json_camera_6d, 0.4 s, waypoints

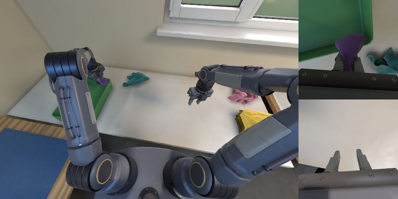R 262 17 667, 0 58 82, 99 -14 10, 39. L -334 -131 805, 5 48 87, 46 -79 41, 16. Base. Head 3 55. Camera 728, 0 -57 -82
{"right": {"position": [0.262, 0.017, 0.667], "rotation": [-0.168, -0.807, 0.567, 0.986, -0.136, 0.099], "gripper": 0.039}, "left": {"position": [-0.334, -0.131, 0.805], "rotation": [-0.885, -0.383, 0.264, 0.462, -0.789, 0.406], "gripper": 0.016}, "base": [0.000, 0.000, 0.000], "head": [0.051, 0.960]}

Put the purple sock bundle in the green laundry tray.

{"right": {"position": [0.262, 0.017, 0.667], "rotation": [-0.168, -0.807, 0.567, 0.986, -0.135, 0.099], "gripper": 0.039}, "left": {"position": [-0.378, -0.144, 0.839], "rotation": [-0.959, -0.235, 0.159, 0.281, -0.863, 0.421], "gripper": 0.015}, "base": [0.000, 0.000, 0.000], "head": [0.052, 0.961]}
